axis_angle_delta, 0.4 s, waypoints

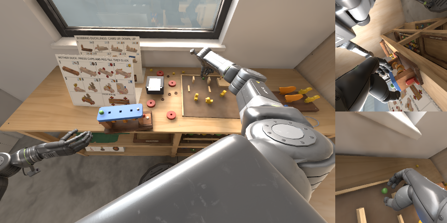R 556 -601 56, 0 0 -100, 26 -97 0, 31, tips 15 24 124, 24 70 126, 6 70 125, -10 40 66, -22 39 59. L 415 221 113, 70 -65 -31, 70 71 10, 59, tips 15 -10 124, 22 -84 125, 4 -84 125, -12 -85 122, -27 -86 109. Base. Head -27 55. Camera 65 -33 602, 49 -26 -83, -46 -89 1

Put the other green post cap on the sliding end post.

right position: 0.1 -0.9 -0.8; rotation: 0.03 0.00 -1.00 6.9; gripper: 3.1; thumb: 0.0 0.0 0.0; index: 0.0 0.1 0.0; middle: 0.0 0.0 0.0; ring: 0.0 0.0 -0.1; little: 0.0 0.0 0.0
left position: 0.0 0.0 0.0; rotation: -0.32 -0.90 -0.29 0.1; gripper: 5.9; thumb: 0.0 -0.1 0.1; index: 0.0 0.1 0.0; middle: 0.0 0.0 0.0; ring: 0.0 0.0 0.0; little: 0.0 0.0 0.0
base: 0.0 0.0 0.0
head: -0.1 0.0
